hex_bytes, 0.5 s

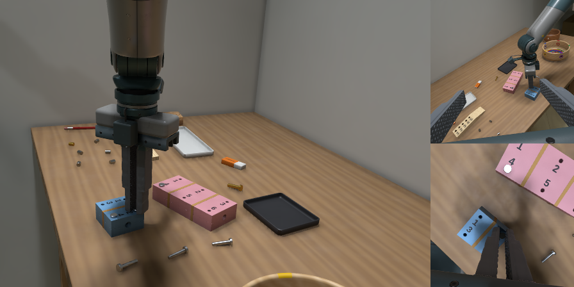R -111 348 623, 0 100 0, 93 0 -36, 11. L -414 -23 793, 87 47 -12, -18 7 -98, 128. Camera 392, 2 34 94, 100 -7 0

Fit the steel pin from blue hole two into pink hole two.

7FB7F57A77D7809813FFF8007FD804800800800000
